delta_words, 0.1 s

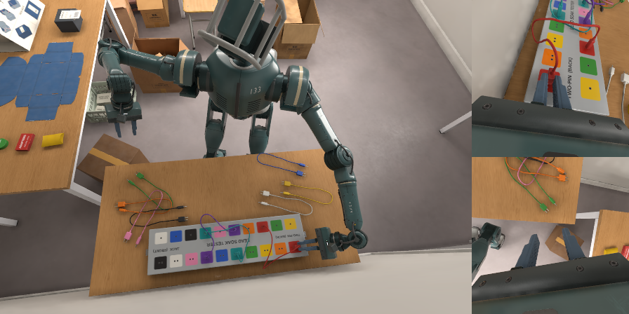R -385 782 443, -18 92 -33, -87 -31 -38, 42. L 302 968 47, -81 58 -9, -10 0 99, 11. Base. Camera 1045, 4 91 41, 100 -4 0

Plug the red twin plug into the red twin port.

R near 1 tipaway 0 L down 4 tipaway 0 close 11 B500500500
